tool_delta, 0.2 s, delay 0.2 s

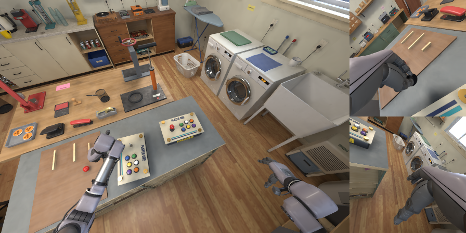R 459 661 81, 0 100 0, 20 0 98, 96, tips 15 -12 123, 26 105 124, 5 106 125, -16 106 122, -40 102 103. L -452 745 195, 0 100 0, 98 0 22, 6, tips 15 -36 124, 21 -58 125, 5 -57 125, -12 -42 56, -28 -40 51. Base. Head 11 57. Camera 855, 0 84 54, 100 0 0

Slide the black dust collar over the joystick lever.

R500500500500500500500 L526601484500500530494t501487496i499506498m500506497r500500500l500500500 B500500500 E499500
